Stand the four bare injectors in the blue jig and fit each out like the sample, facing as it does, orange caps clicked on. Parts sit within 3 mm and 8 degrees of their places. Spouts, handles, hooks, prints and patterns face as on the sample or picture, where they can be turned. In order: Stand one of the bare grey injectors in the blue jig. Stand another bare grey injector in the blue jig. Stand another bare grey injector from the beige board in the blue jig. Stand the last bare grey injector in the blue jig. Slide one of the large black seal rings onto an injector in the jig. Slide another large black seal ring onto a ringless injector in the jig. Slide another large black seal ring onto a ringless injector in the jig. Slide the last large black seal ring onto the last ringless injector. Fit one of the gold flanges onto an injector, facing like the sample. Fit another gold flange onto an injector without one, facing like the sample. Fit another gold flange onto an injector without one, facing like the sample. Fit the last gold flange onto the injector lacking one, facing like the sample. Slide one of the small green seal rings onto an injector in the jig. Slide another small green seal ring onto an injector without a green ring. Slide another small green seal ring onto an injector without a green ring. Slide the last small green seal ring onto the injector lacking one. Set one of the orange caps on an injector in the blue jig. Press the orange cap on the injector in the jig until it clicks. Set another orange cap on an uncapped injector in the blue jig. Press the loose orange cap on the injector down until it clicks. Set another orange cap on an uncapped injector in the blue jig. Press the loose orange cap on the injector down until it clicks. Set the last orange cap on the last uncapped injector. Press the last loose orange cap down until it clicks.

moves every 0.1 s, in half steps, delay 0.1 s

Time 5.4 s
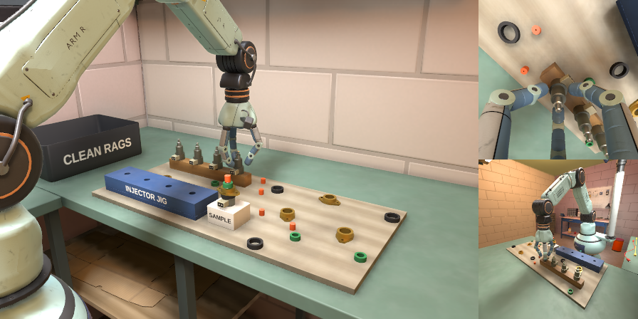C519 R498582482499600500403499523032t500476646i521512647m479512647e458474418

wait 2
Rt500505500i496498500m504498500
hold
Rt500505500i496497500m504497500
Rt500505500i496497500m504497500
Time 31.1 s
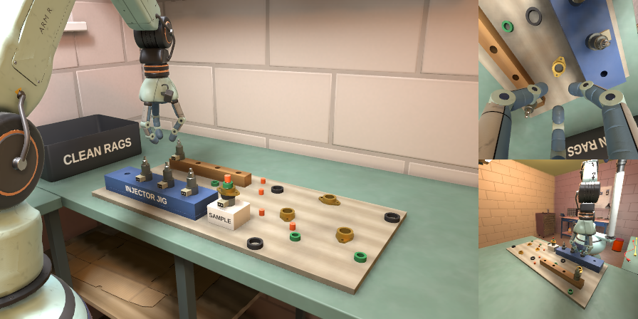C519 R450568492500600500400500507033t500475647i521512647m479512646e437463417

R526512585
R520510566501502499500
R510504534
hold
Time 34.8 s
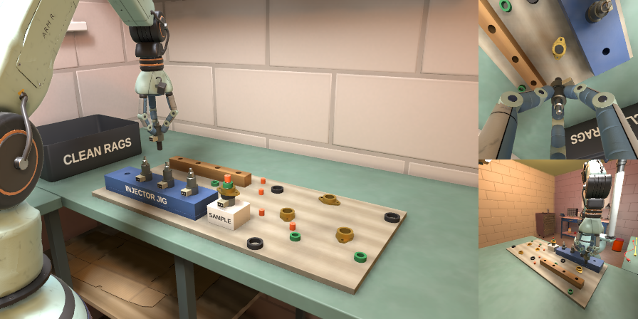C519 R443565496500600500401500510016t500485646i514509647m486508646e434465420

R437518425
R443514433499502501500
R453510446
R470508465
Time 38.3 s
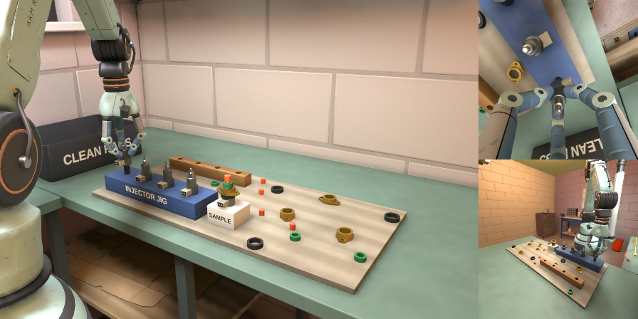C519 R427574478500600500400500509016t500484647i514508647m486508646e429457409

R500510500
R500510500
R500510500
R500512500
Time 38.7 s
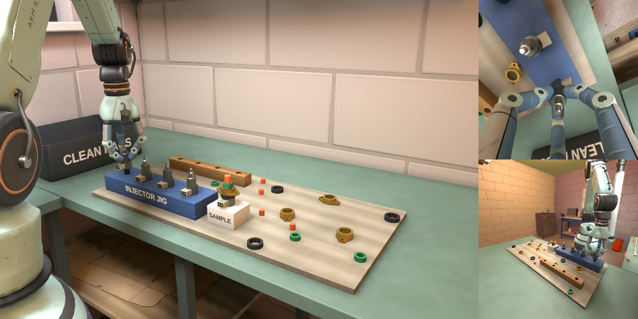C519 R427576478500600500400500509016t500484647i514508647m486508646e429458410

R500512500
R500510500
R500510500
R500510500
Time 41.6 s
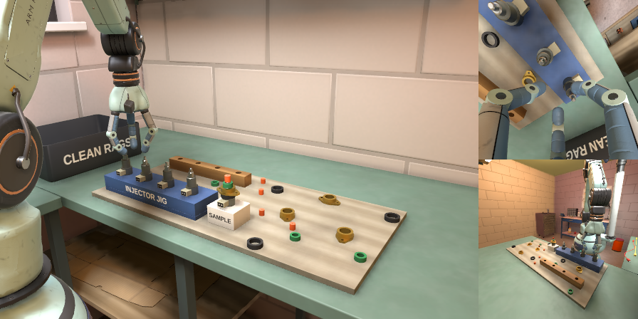C519 R434570477500600500403500524039t500472647i524514647m476514647e431455406

R551492491500534500500
R550498492500534500500
R550500492499534499500
R550500492499534499500
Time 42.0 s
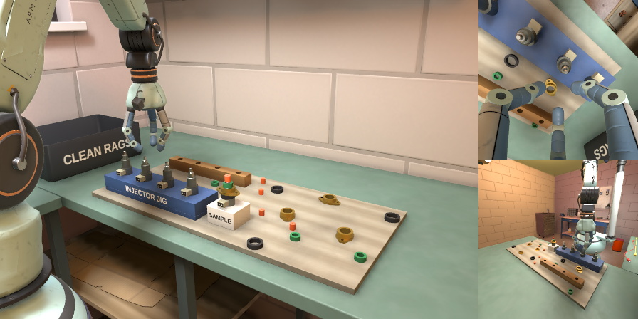C519 R446568474499600500414499550039t500472647i524514647m476514647e434455404

R550502492500534500500
R549504491500534500500
R549504491500532500500
R549508491499532499500
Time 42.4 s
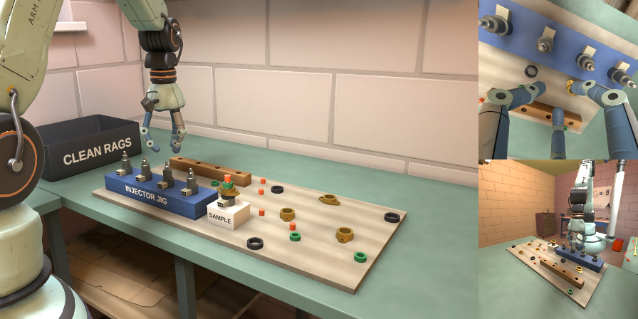C519 R456569473499600500428499569039t500472647i524514647m476514647e438456404

R550516492499534499500
R547526492500532500500
R544540492501530499500
R536552494501524499500
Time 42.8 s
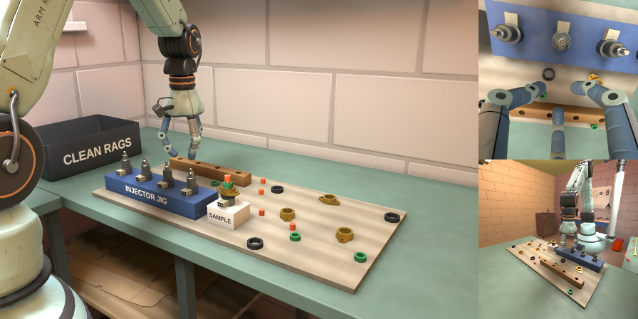C519 R468573471499600500449499586039t500472647i524514647m476514647e442458405

R521556497500514500500
R510544499499506499500
R503522500
R500506500
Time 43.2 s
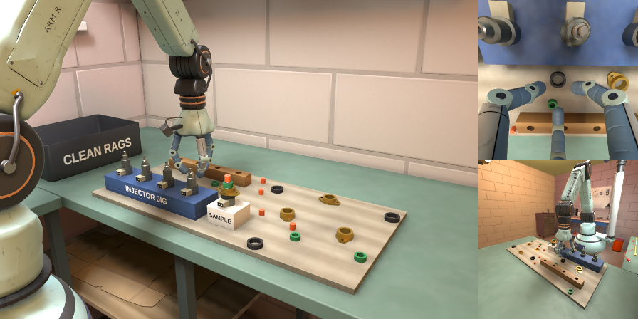C519 R472584470500600500458500591039t500472647i524514647m476514647e447462410

hold
hold
R499520499
R499538499
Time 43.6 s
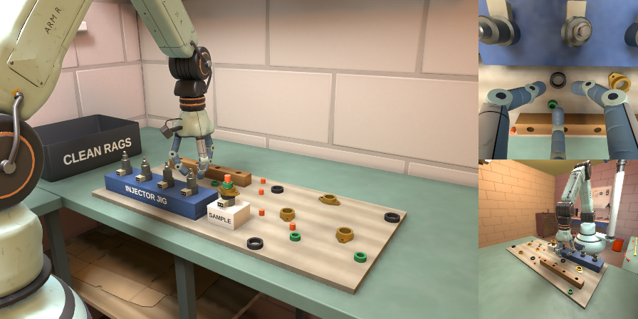C519 R472584470500600500458500591039t500472647i524514647m476514647e447462410

R500544497
R501540499
R500530500
R500518500
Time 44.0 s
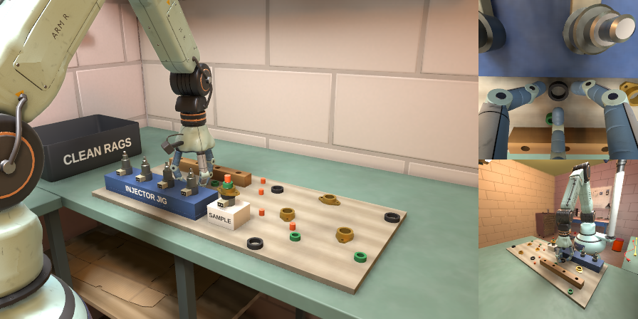C519 R472593470500600500458500591039t500472647i524514647m476514647e449466415

R499510499
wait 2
R500502500t500499500
R500498500i501500500
hold
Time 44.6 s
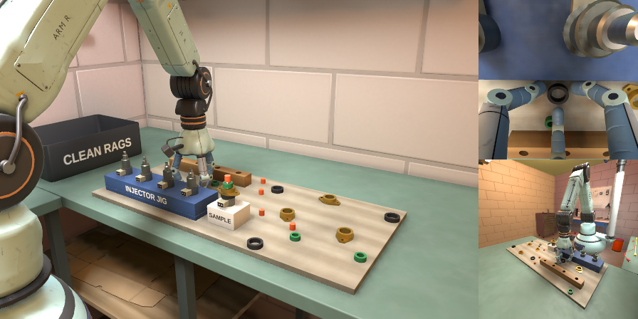C519 R472594470500600500458500591040t500472647i524514647m476514647e449467415

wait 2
Rt500505500i495497500m504498500
hold
Rt500505500m504498500
Rt500505500i495497500m504498500
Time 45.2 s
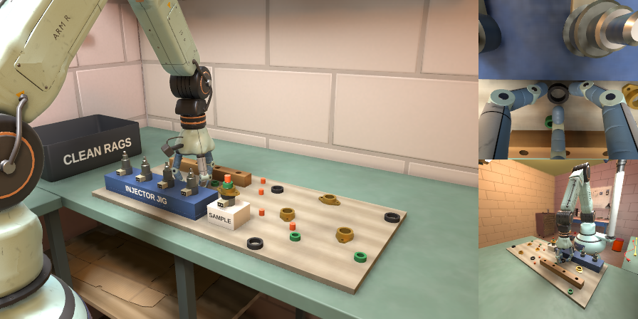C519 R472594470500600500458500591032t500476647i521512647m479512647e449467415

Rt500505500i495497500m504498500
Rt500500499i499500500m504498500
Rt500502499i498499499m501500500
Ri497498498m501499499
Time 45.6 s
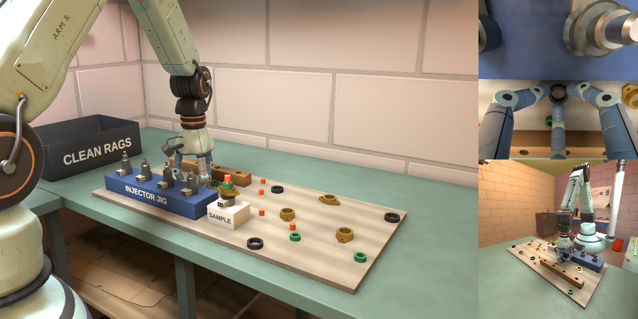C519 R472594470500600500458500591027t500478647i519511647m482511647e449467415

R500488497t500503500i497498499
R500466494
R499442484
R500424470
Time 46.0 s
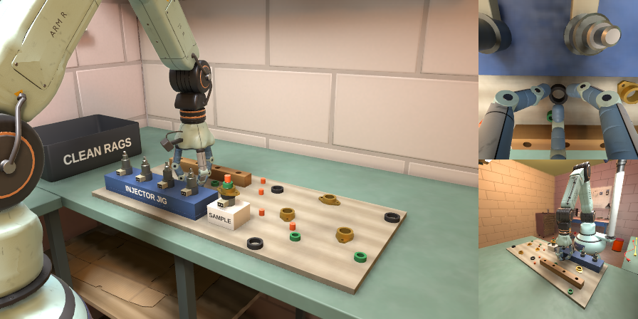C519 R472589469500600500458500591026t500480647i518511647m481510646e448465413

R501418453
R501422439
R500432432
R500444429
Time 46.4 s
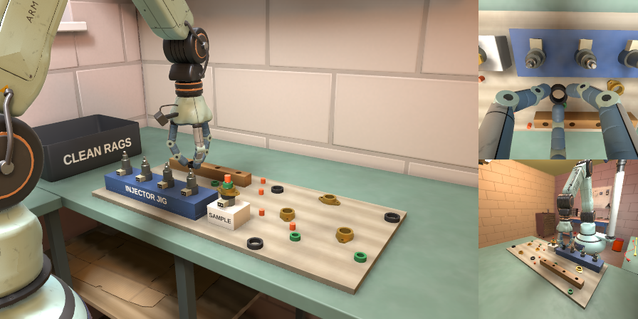C519 R472572458500600501458499591025t500480647i518511647m481511646e443455399

R501466439
R502494458
R499510479
R499506493
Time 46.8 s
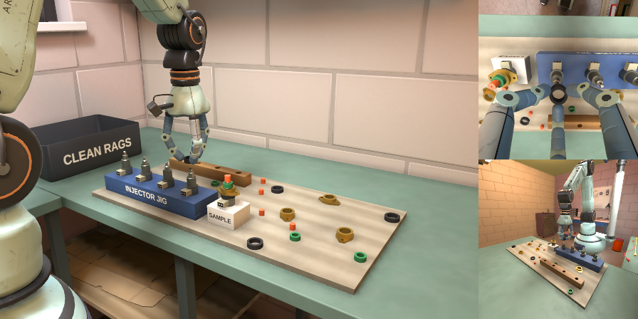C519 R472567446500600501458500591025t500480647i518510647m481511646e438449387

R500502497
hold
hold
R500516500
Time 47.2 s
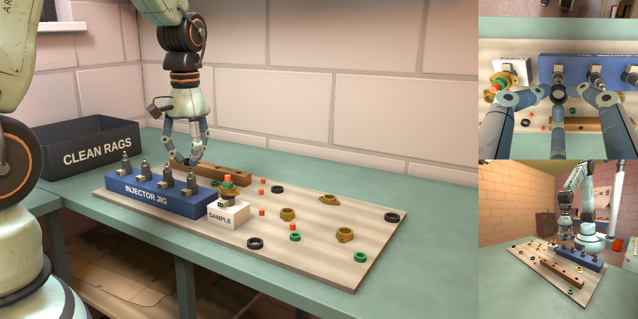C519 R472567446500600500458500591025t500480647i518511647m481511646e438449387

R500530497500502500500
R500532497
R499528499
R500520500
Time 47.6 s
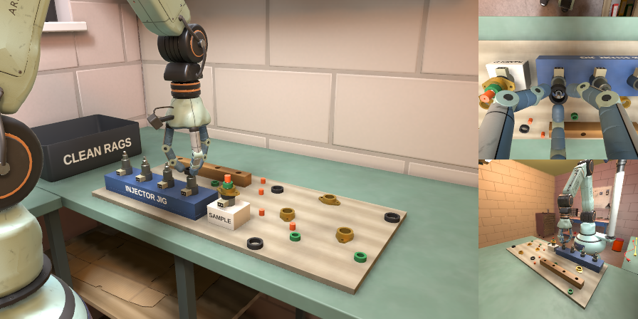C519 R472572445500600500459500591025t500480647i518511647m481511646e440450389

R500512500
R500506500
hold
hold
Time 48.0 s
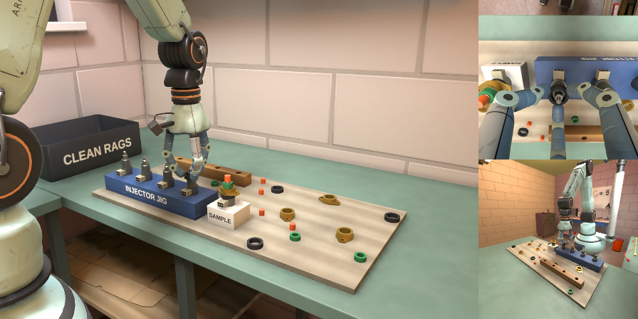C519 R472575445500600500458500591026t500479647i518511647m481511646e441451391

R500510500t500506497i493496496m507497497
R500520500t500513494i484491492m515492493
R500528500t500519490i477486486m523488487
R500530500t500520490i476485485m524487486
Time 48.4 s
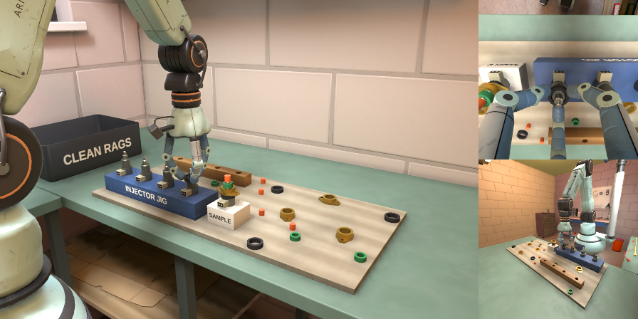C519 R472577445500600500458500591025t500480646i517512646m482511646e442452392

R500530500i476485485
R500528500m522486487
R500524500m522486487
R500526500
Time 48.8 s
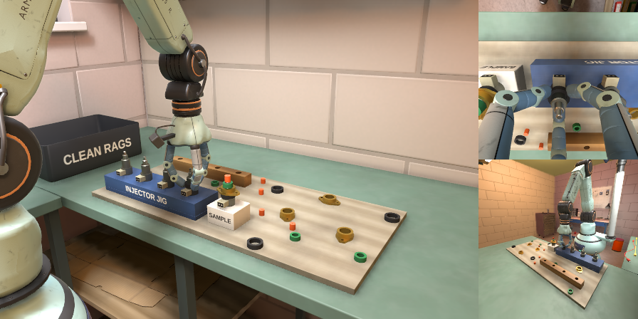C519 R472581445500600500458500591023t500481646i517511646m483511645e443453395

hold
R500522500
R500512500
R500504500
R500504500
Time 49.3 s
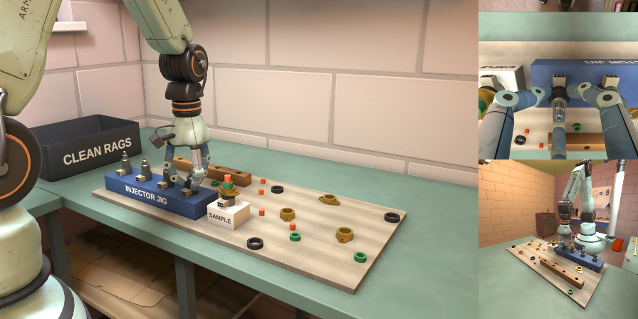C519 R472581445500600500459500591023t500481646i517511645m483511645e443453395

hold
hold
R500502500
R500500500
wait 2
R499500501t500510496i487492494m512493494
Rt500501500i499500500m501500500
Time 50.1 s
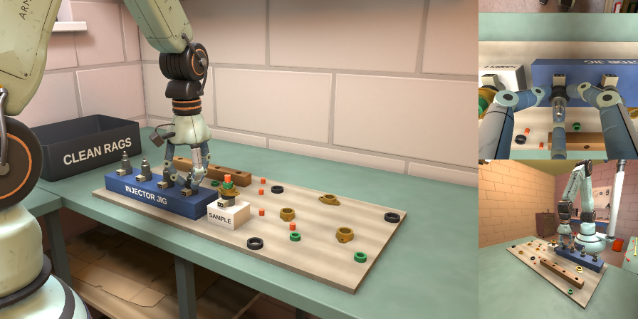C519 R472581445500600500458500591023t500481646i517511646m483511646e443453394

Rt500498500i502501500m498501500
Rt500496500i503502500m497502500
R500502500t500494500i505503500m495502500
Rt500494500i505503500m494502500
